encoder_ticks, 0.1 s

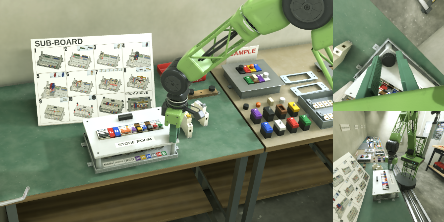R joints -8 33 109 0 39 170, 787 107 79, 0 0 -100, -31 95 0, 31. Torso joints 566. Base. Camera 176 1213 1165, 40 -68 -61, -84 -54 5
1953,2421,3285,2049,2487,3984,31,566,0,0,2048

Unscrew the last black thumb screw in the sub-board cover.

1953,2421,3286,2049,2487,3888,10,566,0,0,2048
